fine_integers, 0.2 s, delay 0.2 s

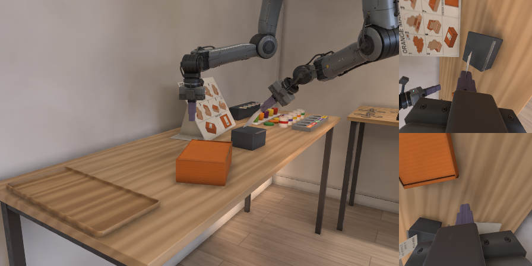R 387 -188 149, 0 0 -100, 93 -37 0, 0. L 91 -178 184, 50 -54 -68, -47 50 -73, 0. Base. Camera 621 1049 402, -20 -95 -24, -98 21 2
38671,-18795,14850,-26018,-17541,35,0,9092,-17764,18437,-9722,24580,-10704,33,0,0,0

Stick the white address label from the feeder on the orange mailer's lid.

38649,-18808,14848,-26018,-17542,43,0,16318,-11557,19049,-11102,23947,-9955,0,3,-6,-1
